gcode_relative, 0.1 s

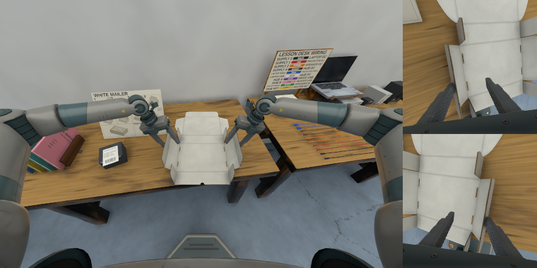R 593 -176 138, 0 34 -94, 0 -94 -34, 74. L 591 167 137, 1 -34 -94, 0 -94 34, 75. Base. Head 0 47. Camera 136 0 698, 68 0 -73, 0 -100 0

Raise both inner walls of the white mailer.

T1 G91 G1 X2.5 Y-4.3 Z10.4 A-2.2 B0.2 C-1.5 S87.2
T2 G91 G1 X-10.2 Y-1.2 Z9.1 A2.3 B0.0 C0.0 S37.9
